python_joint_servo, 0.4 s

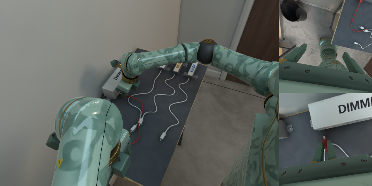R joints 84 36 -74 83 96 -99 75, 626 -219 49, 30 1 -95, 0 -100 -1, 12. L joints 146 37 -108 106 164 -112 100, 416 161 293, 1 0 -100, 0 -100 0, 110. Torso joints 292. Base. Camera 272 257 743, 32 -55 -77, -90 -43 -7
right.servo_j([1.468, 0.630, -1.290, 1.452, 1.669, -1.735, 1.315])
right.gripper.move(0.012)
left.servo_j([2.544, 0.651, -1.890, 1.859, 2.859, -1.947, 1.750])
left.gripper.move(0.110)
torso.move(0.292)
base.move(0.000, 0.000, 0.000)

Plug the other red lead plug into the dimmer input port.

right.servo_j([1.458, 0.639, -1.281, 1.443, 1.653, -1.711, 1.288])
right.gripper.move(0.000)
